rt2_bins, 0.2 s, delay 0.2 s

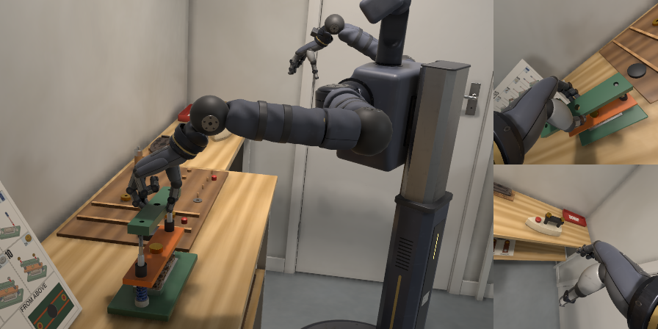R 539 -324 279, 0 0 -100, 100 1 0, 96, tips 15 -12 123, 21 106 124, 4 106 125, -13 107 122, -28 104 102. L 149 757 185, 0 1 -100, -85 -52 0, 34, tips 16 -21 124, 23 -70 126, 6 -70 125, -10 -43 56, -22 -42 51. Base. Camera -587 1397 621, 59 -74 -33, -77 -64 6

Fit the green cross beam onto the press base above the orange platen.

0 128 128 128 128 128 128 0 128 128 128 128 128 128 128 128 128 128 128 128 128 128 128 128 129 124 128 128 128 205 128 128 128 128 128 128 128 128 128 128 128 128 128 128 128 128 128 128
